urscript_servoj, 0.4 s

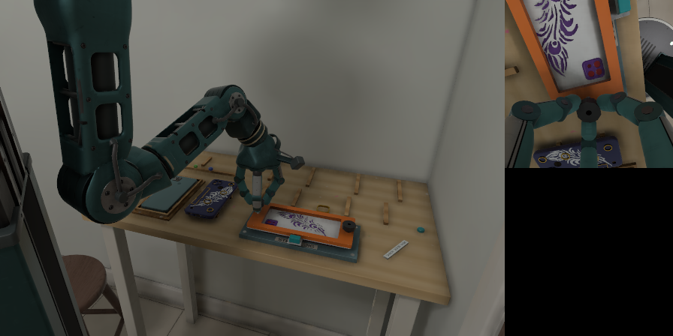R joints -25 -15 126 -17 -74 -155, 332 82 66, -1 0 -100, -100 1 1, 22, tips 0 -19 152, 17 10 152, -16 10 152. Torso joints 745. Base. Camera 28 -495 483, 40 80 -46, 89 -45 0
servoj([-0.4289, -0.2705, 2.1906, -0.2890, -1.2882, -2.7103])
rq_move(218)
set_thumb([0.000, -0.019, 0.152])
set_index([0.017, 0.010, 0.152])
set_middle([-0.016, 0.010, 0.152])
set_torso([0.745])
set_base([0.000, 0.000, 0.0000])

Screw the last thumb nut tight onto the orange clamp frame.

servoj([-0.4292, -0.2763, 2.1628, -0.2925, -1.2547, -2.6990])
rq_move(243)
set_thumb([0.000, -0.010, 0.148])
set_index([0.006, 0.002, 0.146])
set_middle([-0.005, 0.002, 0.147])
set_base([0.000, 0.000, -0.0002])
